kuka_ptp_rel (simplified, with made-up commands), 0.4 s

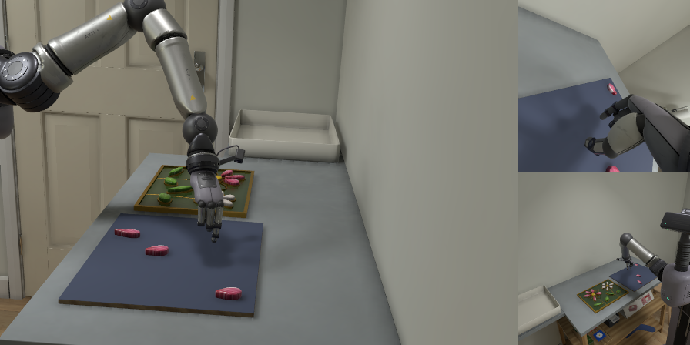R joints 139 36 -74 109 -18 -14 87, 70 -600 56, 0 1 -100, -77 -63 -1, 23, tips 13 14 104, 13 64 105, 6 36 62, -8 34 55. Torso joints 741. Base. Camera -894 -1115 520, 87 38 -30, 42 -91 5

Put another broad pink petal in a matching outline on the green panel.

PTP_REL {A1 13.10, A2 15.71, A3 -12.81, A4 -20.22, A5 0.66, A6 -7.15, A7 -8.78}
GRIP(23.2)
